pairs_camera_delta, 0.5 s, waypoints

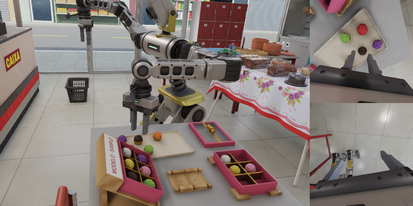R -396 -355 1382, -5 92 38, -51 -35 78, 110. L -52 86 816, -6 93 38, -85 -24 47, 36. Camera 455, 6 -92 -38

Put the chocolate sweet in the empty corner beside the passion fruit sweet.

R: position x=+0 y=+0 z=+0 | L: position x=-3 y=+5 z=+3 rotation rx=+0.1 ry=+0.0 rz=+0.2
